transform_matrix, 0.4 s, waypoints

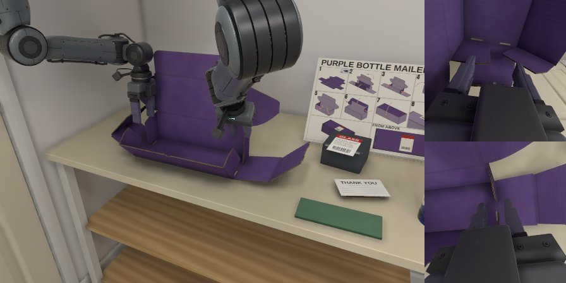R 283 -240 140, 56 5 -83, 9 -100 0, 32. L 292 124 121, -10 0 -99, -99 -4 10, 67. Base. Camera -510 -564 567, 78 41 -47, 45 -89 -3
right matrix: 0.825 0.089 0.558 0.283 0.075 -0.996 0.048 -0.240 0.560 0.002 -0.828 0.140; gripper: 0.032
left matrix: 0.036 -0.994 -0.105 0.292 -0.999 -0.037 0.001 0.124 -0.005 0.104 -0.995 0.121; gripper: 0.067
base: 0.000 0.000 0.000

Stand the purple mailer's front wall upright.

right matrix: 0.901 0.050 0.432 0.201 0.046 -0.999 0.019 -0.241 0.432 0.003 -0.902 0.142
left matrix: 0.038 -0.991 -0.128 0.289 -0.999 -0.039 0.002 0.124 -0.007 0.128 -0.992 0.114; gripper: 0.068
